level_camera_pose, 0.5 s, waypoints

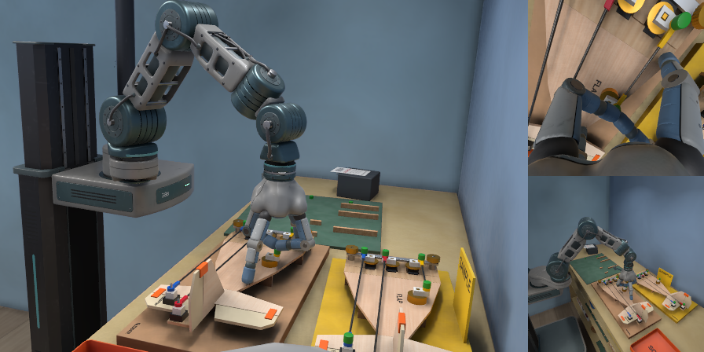R 39 389 932, 1 100 0, 84 -1 -54, 0, tips 0 -6 121, 97 0 156, 0 7 122, -97 0 156. Base. Camera 1254, 1 24 97, 100 -4 0
R510597483501600500584499446000t500500500i500500500m500500500r500500500 B500500500

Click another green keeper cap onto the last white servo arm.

R510592483500600500584500446006t500491505i519500489m500508505r480500488
